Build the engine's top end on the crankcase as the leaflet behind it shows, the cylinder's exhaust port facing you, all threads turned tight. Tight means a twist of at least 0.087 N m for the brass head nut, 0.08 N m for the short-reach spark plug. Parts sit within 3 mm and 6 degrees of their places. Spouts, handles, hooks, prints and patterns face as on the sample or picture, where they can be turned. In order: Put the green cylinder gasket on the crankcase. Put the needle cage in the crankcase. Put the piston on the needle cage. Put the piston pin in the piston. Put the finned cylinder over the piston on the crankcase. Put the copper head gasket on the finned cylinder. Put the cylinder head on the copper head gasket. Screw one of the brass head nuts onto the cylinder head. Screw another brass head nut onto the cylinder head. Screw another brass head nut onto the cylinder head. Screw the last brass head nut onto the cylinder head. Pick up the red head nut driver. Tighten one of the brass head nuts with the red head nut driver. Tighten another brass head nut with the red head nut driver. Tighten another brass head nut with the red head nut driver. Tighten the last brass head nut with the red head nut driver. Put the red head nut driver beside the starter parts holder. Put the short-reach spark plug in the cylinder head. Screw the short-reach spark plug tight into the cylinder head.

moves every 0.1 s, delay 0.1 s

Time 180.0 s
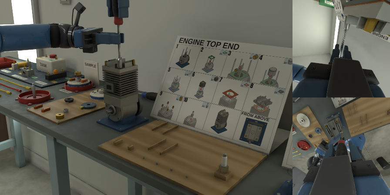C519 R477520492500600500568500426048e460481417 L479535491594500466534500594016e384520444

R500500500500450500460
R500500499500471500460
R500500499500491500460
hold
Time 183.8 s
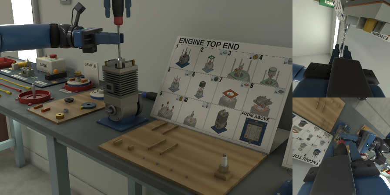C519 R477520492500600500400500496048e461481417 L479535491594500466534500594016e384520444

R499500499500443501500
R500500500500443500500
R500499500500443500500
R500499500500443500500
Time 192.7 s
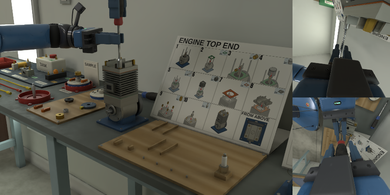C519 R477520492500600500514500599048e461481417 L479535491594500466534500594016e384520444

R500500500501443500500
R500499500501443500500
R500500499500447500460
R500500499500467500460
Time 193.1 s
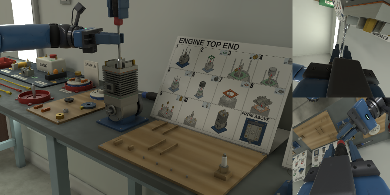C519 R477520492500600500442500581048e461481416 L479535491594500466534500594016e384520444

R500500500500488500460
hold
R499499500500501500460
hold
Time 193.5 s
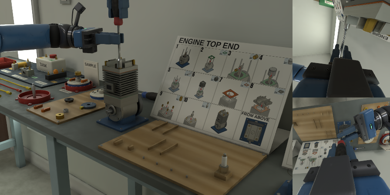C519 R477521492500600500420500560031e461481416 L479535491594500466534500594016e384520444

R500499499500504500500
R500499499500524500500
R500499500500546500500
R499499500500555500500
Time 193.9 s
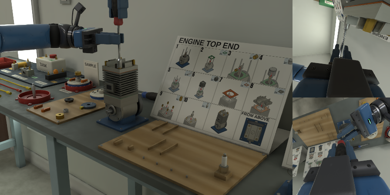C519 R477521492500600500439500579030e461481416 L479536492594500466534500594016e384520444

R499499499500557500500
R500499499500557500500
R500499500500557500500
R499499500500557500500
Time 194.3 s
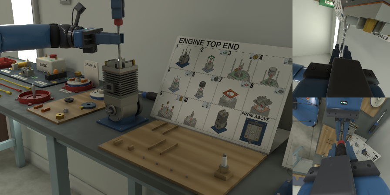C519 R477521492500600500521500598030e460481416 L479536491594500466534500594016e384520444

R499499499500557500500
R500499499500557500500
R500500500500557501500
R500500500500557501500
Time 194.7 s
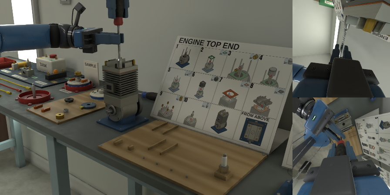C519 R477521492501600500588499547030e460481416 L479535491594500466534500594016e384520444

R499499499500557500500
R499499500500557500500
R499500500500557500500
R499500500500557500500
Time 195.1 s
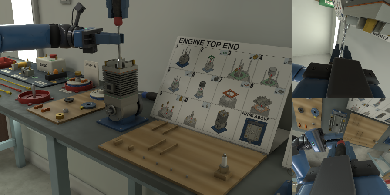C519 R477521492501600500593499463030e460481417 L479535491594500466534500594016e384520444

R500500499501557501500
R500500499501557501500
R500500500500557500500
R499500500500557500500
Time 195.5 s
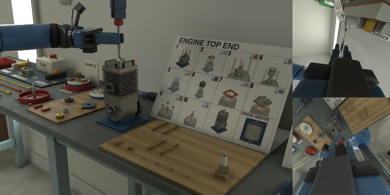C519 R477521492500600500531500405030e461481416 L479535491594500466534500594016e384520444

R499500500500557500500
R500500500500557500500
R500500500500557500500
R500500500501557500500
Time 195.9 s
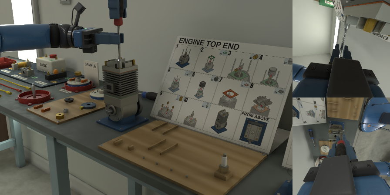C519 R477521492500600499448499415030e461481417 L479535491594500466534500594016e384520444

R499500500500558500500
R500500500500558500500
R500500500500554500500
R500500500500535500500
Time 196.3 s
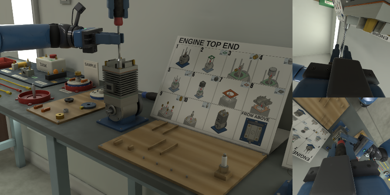C519 R477521492500600500401500483030e461481417 L479535491594500466534500594016e384520444

R499500500500514500500
hold
hold
R500500500500502500535 L500500500500500500484
hold
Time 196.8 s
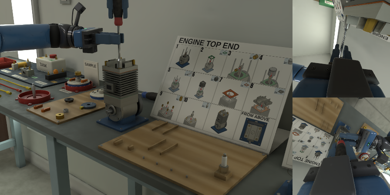C519 R477521492500600500400500502030e461481416 L479535491594500466534500594016e384520444

hold
hold
hold
hold
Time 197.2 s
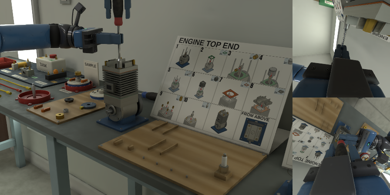C519 R477521492500600500400500503051e461481416 L479536491594500466534500594006e384520444

hold
hold
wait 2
R501487501506477497500 L500493500
R502476503510454495500 L500487500500500501500
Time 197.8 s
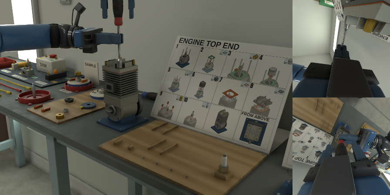C519 R477521492500600500400500504065e461481416 L479536491594500466534500594006e384520444

R505480501506446495500 L503485500500498503500
R509488500501446495500 L506488500500495506500
R511495499498446495500 L507494500500494508500
R511500499496445495500 L507499501500495507500
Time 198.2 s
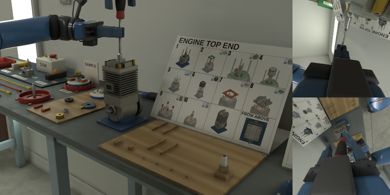C519 R480513493502599510425509434065e461484415 L481530492595505469531502595006e383522442

R508501500496445496500 L504501501500497504500
R504500500496445497500 L501500500
R501500499496446498500
R500499498496445498500
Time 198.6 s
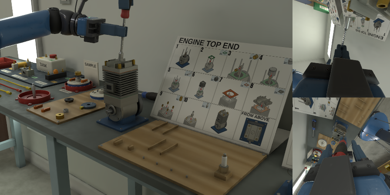C519 R483513493501600506499506400065e463480416 L483531492596512474526504597006e383523440

R500499498496445499500
R500500499497446499500
R500500499498445500500
R499500499499445500500
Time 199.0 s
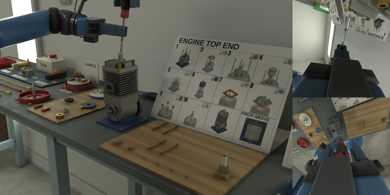C519 R483513493501600501574500432065e464477418 L482530492596512474526504596006e383523440

R500499500499445500500
R500499499500445500500
R499499499500446500500
R499500499500446500500
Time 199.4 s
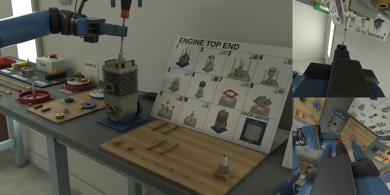C519 R483513493500600500600500510065e464476418 L482531492596512474526504596006e383523440

R500500500500445500500
R500500500500445500500
R500499500500445500500
R500499500500445500500
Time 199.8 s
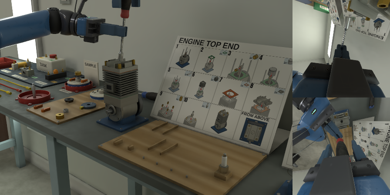C519 R483513493500600500560500580065e464476418 L482530492596512474526504596006e383523440

R500499500501445500500
R500499499501447500500
R500500499500457500500
R500500499500470500500
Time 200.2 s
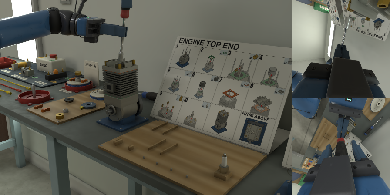C519 R483513493500600500490500600065e464476418 L482530492596512474526504596006e383523440

R499500500500484500500
hold
hold
hold
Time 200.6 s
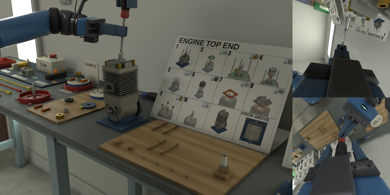C519 R483513493500600500454500589065e464476418 L482530492596512474526504596006e383523440

hold
R500499499
hold
R500499499
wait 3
R500500499500481500500
R500499500500462500500
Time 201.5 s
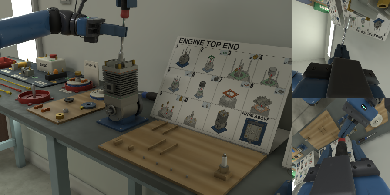C519 R483513493500600500454500589065e464476418 L482530492596512474526504596006e383523440

R500499500501456500500
R499499500501459500500
R499500499500475500500
R500500499500491500500
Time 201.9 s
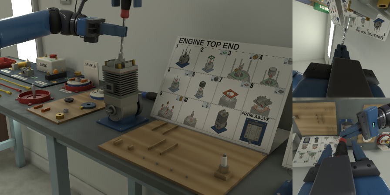C519 R483513493500600501412499547065e464476418 L482531492596512474526504596006e383523440

hold
hold
hold
B504500500
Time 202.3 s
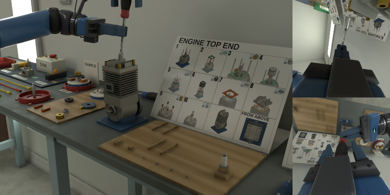C519 R483513492499600501408499540065e464476418 L482530492596512474526504596006e383523440

B511500500
B518499500
L503502503500500500500 B522499500
L503502503 B523499500
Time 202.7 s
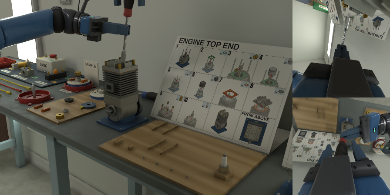C519 R486512496500600501408499540065e467476421 L485530495596511474526504597006e386523443

B522500500
B518500500
B510500500
hold
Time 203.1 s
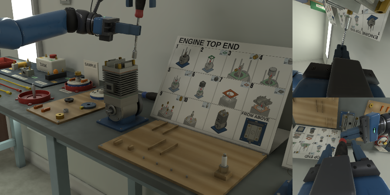C519 R494514504499600500408499540065e473476428 L493531503596512474526504596006e392523450

hold
hold
R499499499
hold
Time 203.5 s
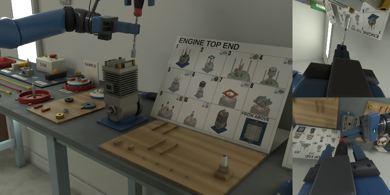C519 R492512503500600501408499540065e474476428 L491530502596511474526503597006e392523451

hold
hold
hold
L499498498
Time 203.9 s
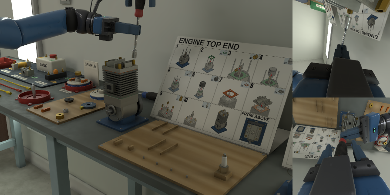C519 R493513504499600500408499540065e474476428 L492531503596511474526504596006e392523451

hold
R500500499 L500499499500498500500
R501502500500501500500 L501500501501492500500
R502504501 L501500502502488500500
